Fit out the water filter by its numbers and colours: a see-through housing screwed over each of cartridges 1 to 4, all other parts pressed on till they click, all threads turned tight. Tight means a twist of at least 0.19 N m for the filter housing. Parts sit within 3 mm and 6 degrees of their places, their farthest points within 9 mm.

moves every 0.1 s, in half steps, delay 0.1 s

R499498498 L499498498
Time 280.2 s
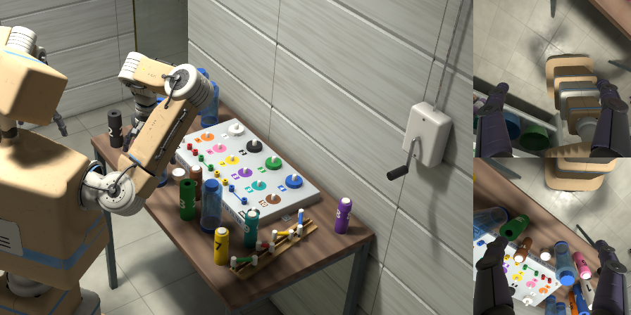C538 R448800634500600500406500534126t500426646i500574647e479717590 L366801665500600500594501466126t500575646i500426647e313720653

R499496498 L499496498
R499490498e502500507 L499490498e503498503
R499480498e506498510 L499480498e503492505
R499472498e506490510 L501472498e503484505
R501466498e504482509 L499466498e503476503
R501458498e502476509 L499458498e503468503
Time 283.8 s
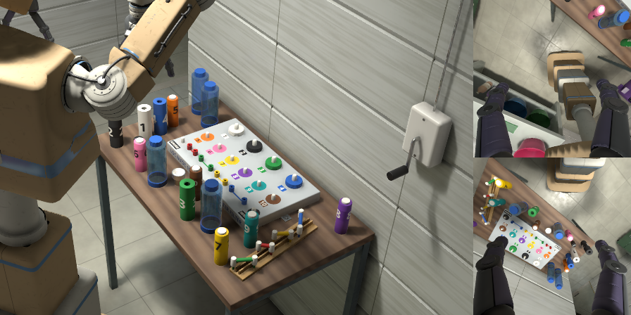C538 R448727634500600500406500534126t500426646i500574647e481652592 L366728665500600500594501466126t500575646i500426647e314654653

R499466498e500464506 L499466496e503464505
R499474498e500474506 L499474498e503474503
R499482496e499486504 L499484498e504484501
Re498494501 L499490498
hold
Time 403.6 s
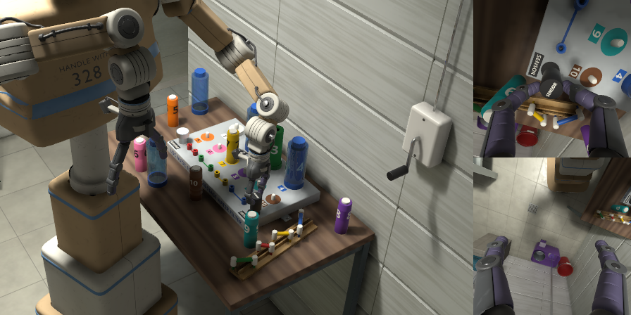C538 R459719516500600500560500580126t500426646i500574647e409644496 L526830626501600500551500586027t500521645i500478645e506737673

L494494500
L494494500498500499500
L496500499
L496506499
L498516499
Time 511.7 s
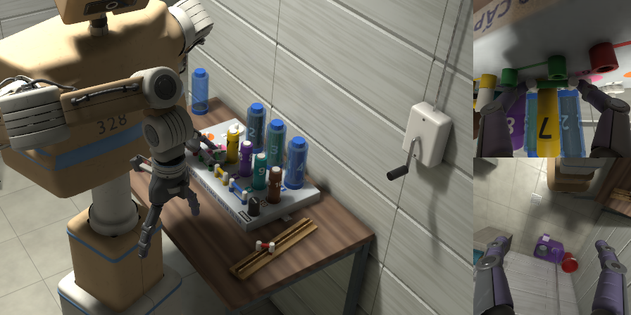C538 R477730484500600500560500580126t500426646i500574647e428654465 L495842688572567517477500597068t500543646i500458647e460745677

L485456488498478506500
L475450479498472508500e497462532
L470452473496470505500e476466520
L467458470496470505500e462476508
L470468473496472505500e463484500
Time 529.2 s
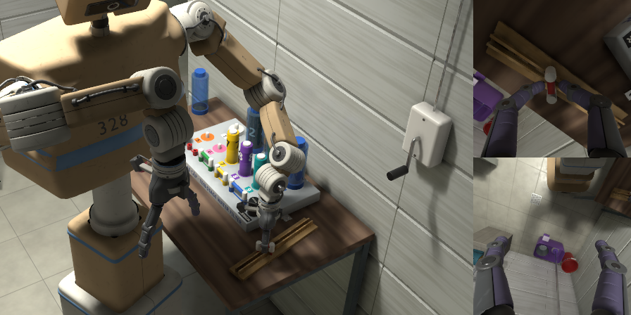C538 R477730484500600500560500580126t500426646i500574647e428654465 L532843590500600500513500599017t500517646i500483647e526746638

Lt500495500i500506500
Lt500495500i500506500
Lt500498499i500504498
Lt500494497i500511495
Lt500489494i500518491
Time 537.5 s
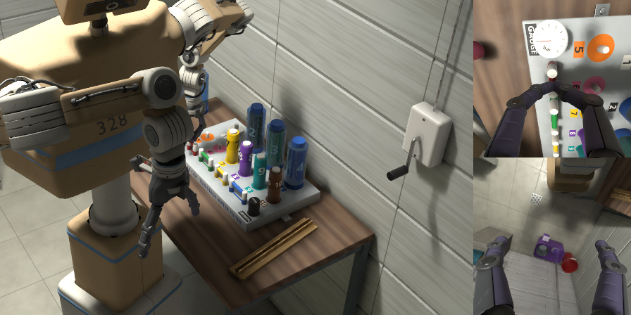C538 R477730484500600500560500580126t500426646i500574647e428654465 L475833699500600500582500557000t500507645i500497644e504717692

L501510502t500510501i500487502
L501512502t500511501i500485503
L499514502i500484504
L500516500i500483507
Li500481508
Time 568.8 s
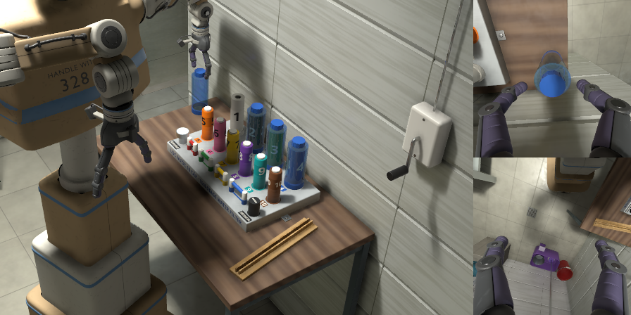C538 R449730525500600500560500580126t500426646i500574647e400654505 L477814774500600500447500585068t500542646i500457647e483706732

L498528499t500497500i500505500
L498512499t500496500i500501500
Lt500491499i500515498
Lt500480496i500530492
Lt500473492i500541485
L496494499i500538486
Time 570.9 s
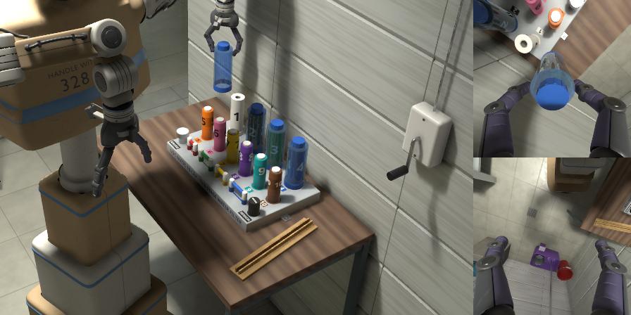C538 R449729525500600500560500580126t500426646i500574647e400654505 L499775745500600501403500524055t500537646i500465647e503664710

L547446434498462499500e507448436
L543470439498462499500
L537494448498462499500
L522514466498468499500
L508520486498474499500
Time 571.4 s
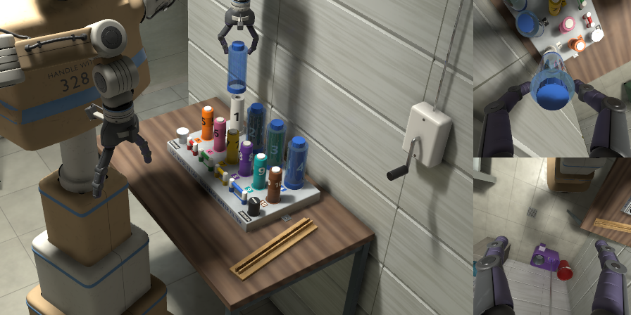C538 R449730525500600500560500580126t500426646i500574647e400654505 L511768730500600500400500490055t500537646i500465647e504652696

L499514498500486500500
L496504499500494500500
hold
hold
L498506499
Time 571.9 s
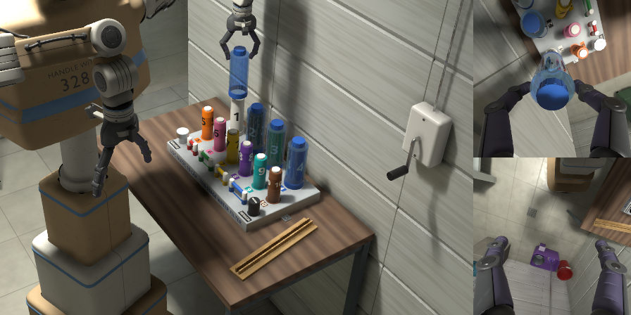C538 R449729525500600500560500580126t500426646i500574647e400654505 L511771729499600500402499481055t500537646i500465647e505654697

L498520499
L498544501
L498562501i500525494e516552525
L496584501e518568532
L496596499e514580539
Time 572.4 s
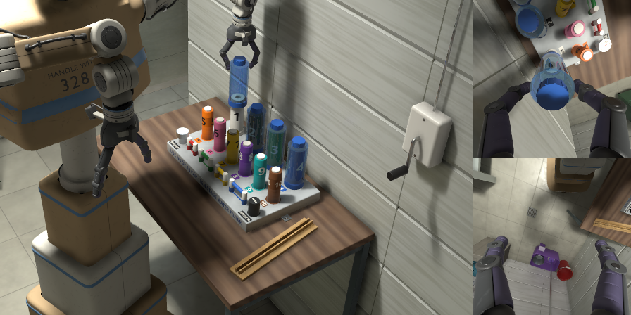C538 R449730525500600500560500580126t500426646i500574647e400654505 L511782729499600500402499481055t500537646i500465647e507660701

L496602499e497582555
L498600501e483580562
L498572501
L496536499
L497518497
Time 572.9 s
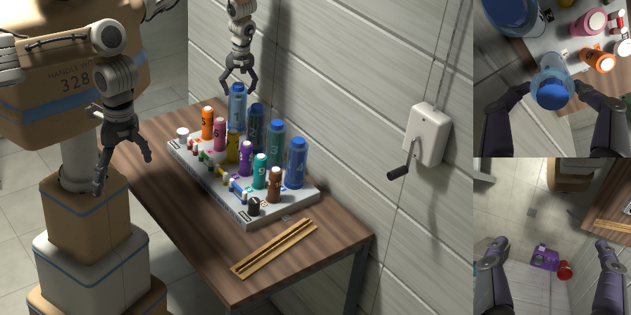C538 R449729525500600500560500580126t500426646i500574647e400654505 L511805729499600500402499481055t500537646i500465647e506680714

L497514497501502498500
L496506499501510498500
L497500497500526500500e496504505
L497502497500560500500
L496502499500590500500
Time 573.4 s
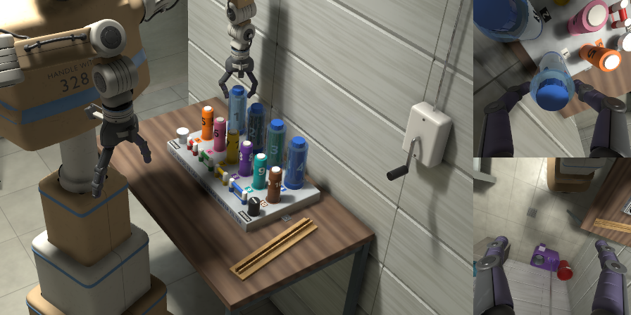C538 R449729525500600500560500580126t500426646i500574647e400654505 L511808729500600500400500493055t500537646i500465646e505683716

L496500499500610500500e502506499
L497500497500614500500
L497500497498612499500e496504505
L496500499498612499500
L496500499500614500500e496504505
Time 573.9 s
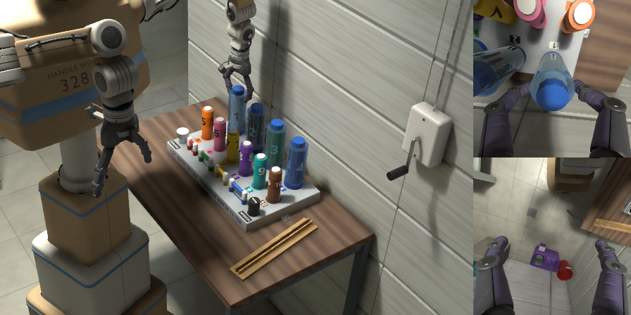C538 R449730525500600500560500580126t500426646i500574647e400654505 L511808729500600500436500577055t500537646i500465646e505683715

L497500497500612500500
L499500498500610500500e499506502
L499500498500610500500
L497500497500614500500e496506505
L499500498500612500500
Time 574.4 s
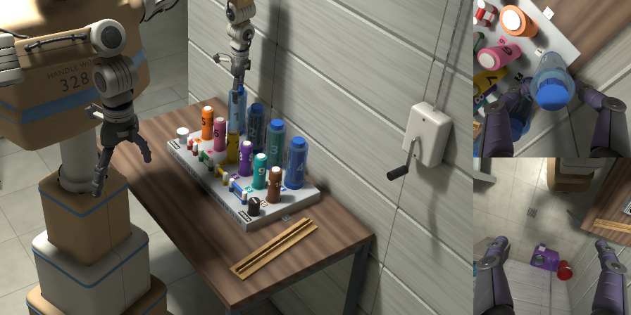C538 R449730525500600500560500580126t500426646i500574647e400654505 L511808729500600501528499596055t500537646i500465646e505683715

L499500498500612500500e496504505
L499500498500612500500
L499500498498612501500e496504505
L499500498498612501500
L497500497500612500500e499506502
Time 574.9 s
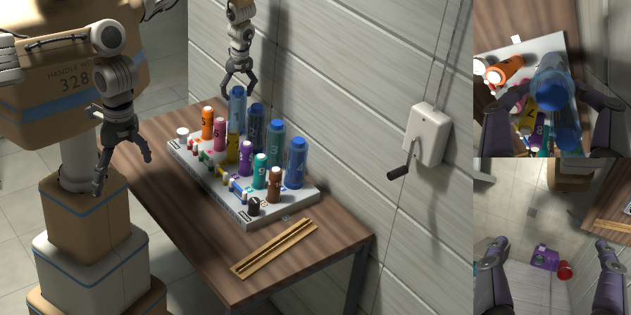C538 R449729525500600500560500580126t500426646i500574647e400654505 L511808729500600500595500530055t500536646i500464646e505683715

L497500497500614500500
L497500497500612500500e497502503
L497500497498612499500
L497500497498612499500e497500503
L497500497499614502500
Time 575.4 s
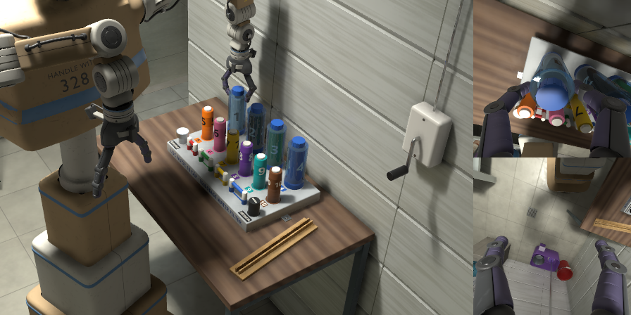C538 R449729525500600500560500580126t500426646i500574647e400654506 L511808729501600500578499437055t500536646i500464646e505683715

L497500497499612502500e497500503
L497498497500612500500
L497500497500612500500e499506502
L497500497500612500500e499504502
L497498497500614500500
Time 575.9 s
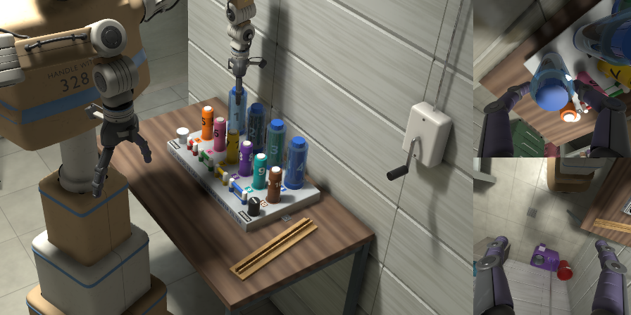C538 R449730525500600500560500580126t500426646i500574647e400654505 L511809729500600500491500400055t500536646i500464647e505683715

L497500497500606500500
L497500497500570500500
hold
hold
hold
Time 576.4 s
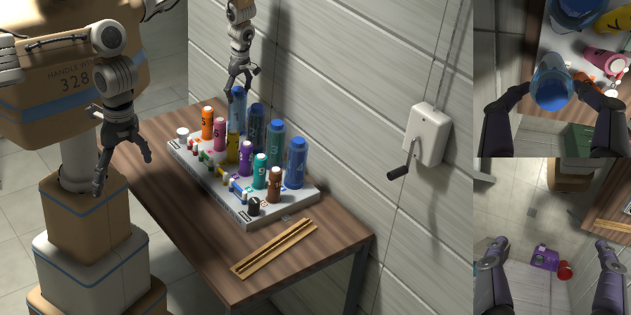C538 R449730525500600500560500580126t500426646i500574647e400654505 L511809729500600500437500423055t500536646i500464647e506684714

L497498497500496500500t500491499i500513498
L497496497500486500500t500499500i500500501
L497496497500448500500t500502500i500498500
L496496499500408500500t500504500i500497500
L496498499500386500500t500504500i500497500
L496496499500382500500
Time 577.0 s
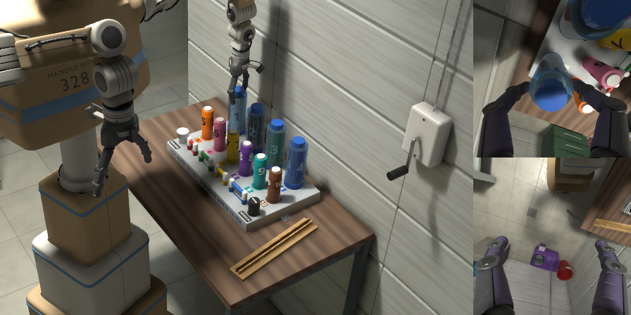C538 R449730525500600500560500580126t500426646i500574647e400654505 L511808729500600500466500406061t500539646i500461647e505683715

L496496499501382498500i500499500
L496496501501382498500
L496496501500384500500
L498496501500382500500
L498496499500382500500
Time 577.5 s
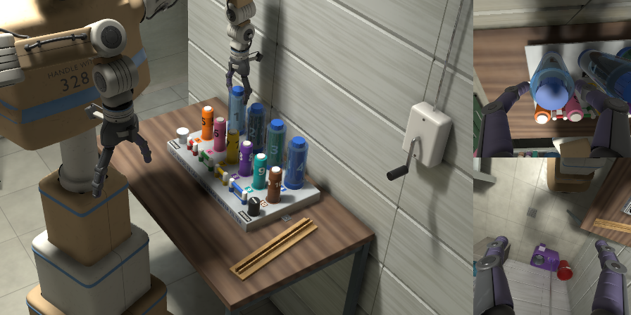C538 R449729525500600500560500580126t500426646i500574647e400654505 L511809729500600500564500424065t500541646i500459647e502683719

L498496499501380498500
L496496501500380500500
L496496499500382500500
L498496499500384500500
L496498499500384500500
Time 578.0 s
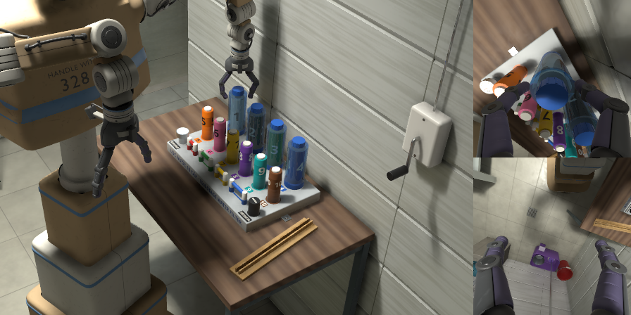C538 R449729525500600500560500580126t500426646i500574647e400654505 L511808729500600500598500518065t500541646i500459647e499683722

L498498501500382500500
L498496501500380500500
L498496499500382500500
L496496499500384500500
L496496499500380500500
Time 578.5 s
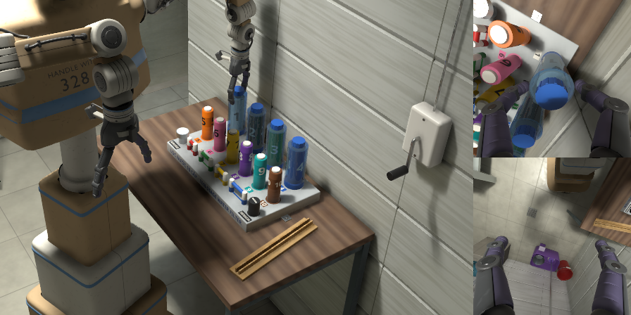C538 R449729525500600500560500580126t500426646i500574647e400654505 L511808729500600500535500594065t500541646i500459647e497683724

L496496499500380500500
L496498499500380500500
L496498501500382500500
L498496501500384500500
L498496499501380498500
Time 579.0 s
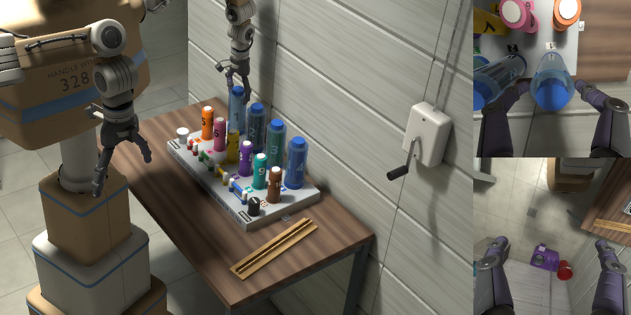C538 R449729525500600500560500580126t500426646i500574647e400654505 L511809729500600500436500577065t500541646i500459647e496683725

L498496499501382498500
L496498501500384500500
L496498501500382500500
L496496499500388500500
L498496499500428500500
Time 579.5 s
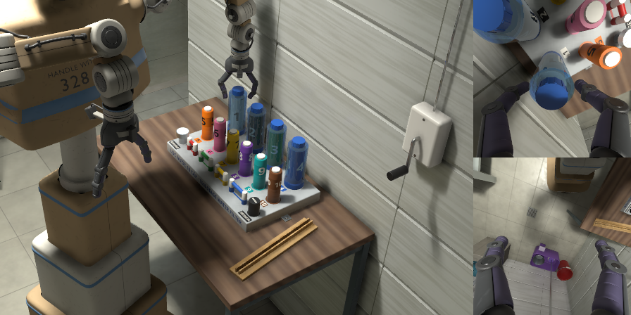C538 R449729525500600500560500580126t500426646i500574647e400654505 L511809729500600500401500484065t500541646i500459647e494684726

L498496499500470500500
hold
hold
L498496501500506500500t500495500i500505499
L498496501500518500500
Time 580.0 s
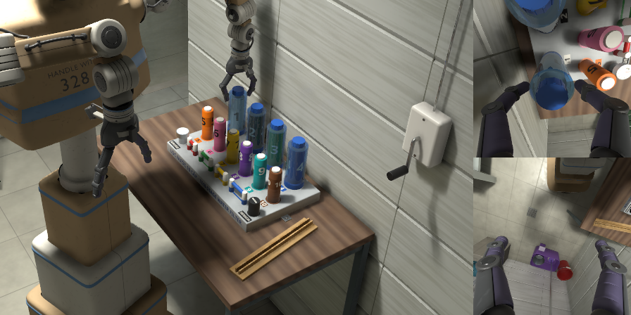C538 R449729525500600500560500580126t500426646i500574647e400654505 L511808729499600500412499453065t500541646i500459647e494684726

L496498499500554500500t500495500i500505500
L496498499501592498500t500495499i500508499
L498498499500614500500t500484497i500524495e511498491
L498498499500616500500t500474493i500538488
L496498499500618500500t500472492i500540486
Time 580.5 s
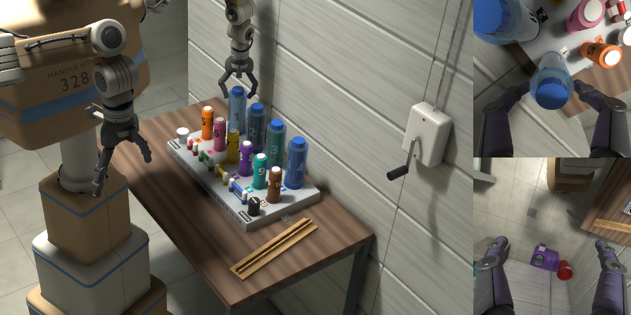C538 R449730525500600500560500580126t500426646i500574647e400654505 L511809729500600500400500507057t500537646i500463646e495684725

L496496499500620500500t500470491i500541485
L496496499500618500500t500473493i500539487
L496496499500620500500t500474493i500537488
L496496499500616500500t500476494i500536489
L496496499500616500500i500535489
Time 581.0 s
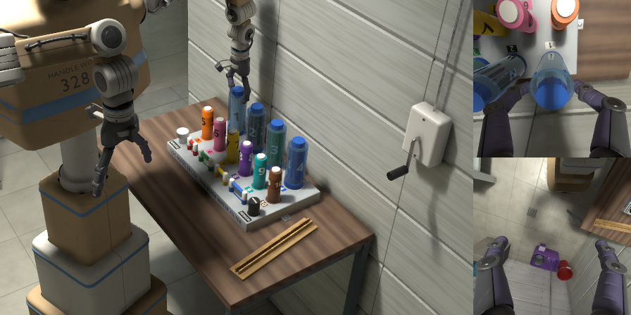C538 R449729525500600500560500580126t500426646i500574647e400654505 L511809729500600500456500590056t500536646i500464646e497683724

L496496499502620501500
L496496499502620501500
L496496499500620500500t500477494i500534490
L496496499500618500500
L496496499500620500500
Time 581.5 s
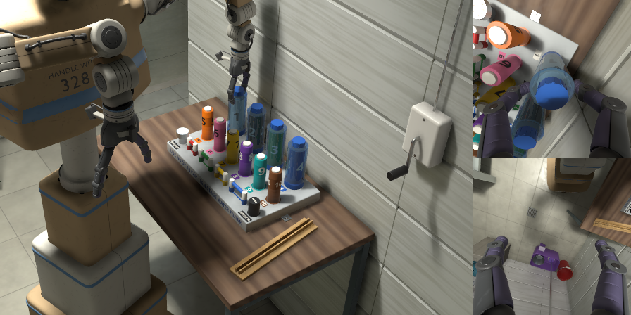C538 R449729525500600500560500580126t500426646i500574647e400654505 L511809729500600500555500584056t500536646i500464646e498683723

L496498499500620500500
L496498501500616500500
L496496501500618500500
L496498499500620500500
L498498499500620500500
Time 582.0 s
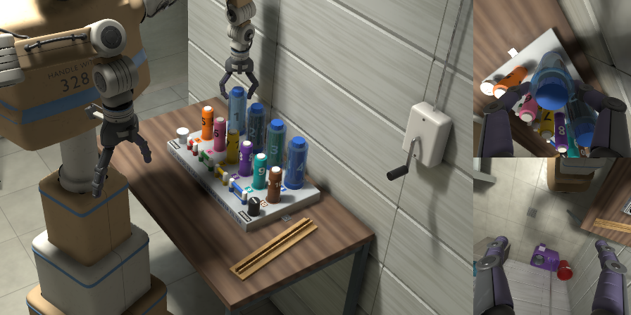C538 R449730525500600500560500580126t500426646i500574647e400654505 L511809729500600500600500495056t500536646i500464646e500683721

L498496499500618500500
L498498499500618500500
L498498499500618500500
L498498499500618500500
L498498499500618500500e514502485
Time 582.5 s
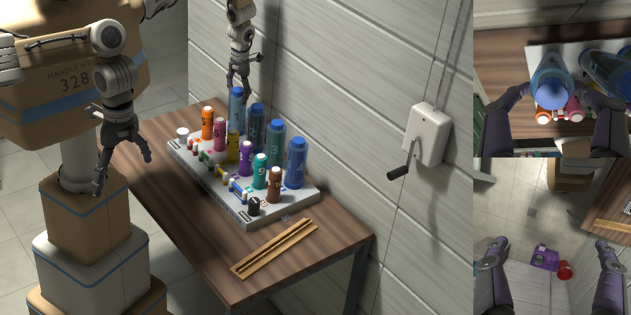C538 R449729525500600500560500580126t500426646i500574647e400654505 L511809729499600500545500411056t500536646i500464646e502683719

L498498499500618500500
L499498498498618499500
L499498498498612499500
L499498498500572500500
Lt500476494i500535489
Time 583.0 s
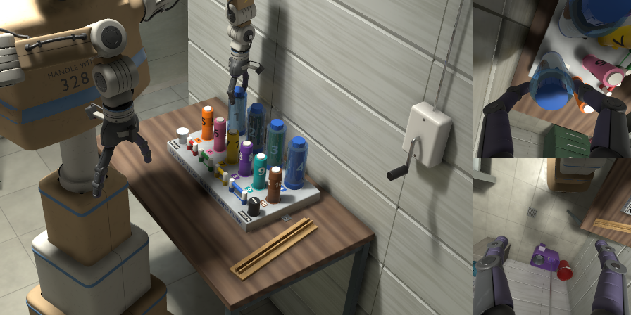C538 R449730525500600500560500580126t500426646i500574647e400654505 L511809729499600500448500415056t500536646i500464646e505684716

hold
hold
L499496498498494499500t500482496i500527493
L499496498499484498500t500494499i500509499
L499496498501446498500t500501500i500499500
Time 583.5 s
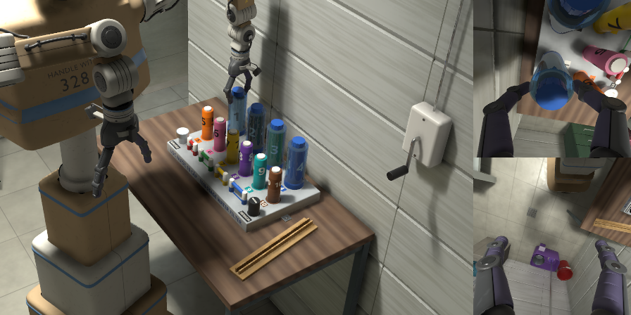C538 R449729525500600500560500580126t500426646i500574647e400654505 L511809729499600500438499422056t500536646i500463646e505684715

L499496498500406500500t500503500i500497500
L498496499500384500500t500503500i500497500
L496496501500380500500
L496496501501382498500
L496496501501382498500t500501500
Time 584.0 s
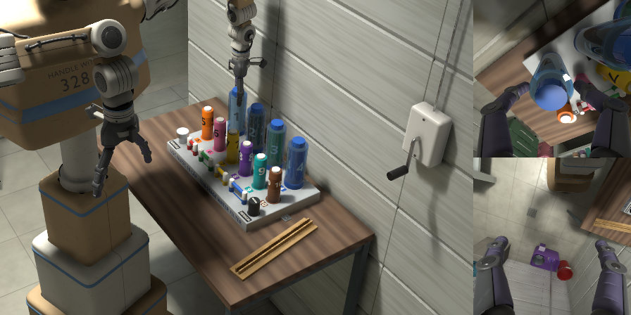C538 R449730525500600500560500580126t500426646i500574647e400654505 L511809729500600500517500402064t500540646i500460646e503683718

L496496499500380500500
L496496499500380500500
L496498499500380500500
L496498501500384500500
L498496501500380500500
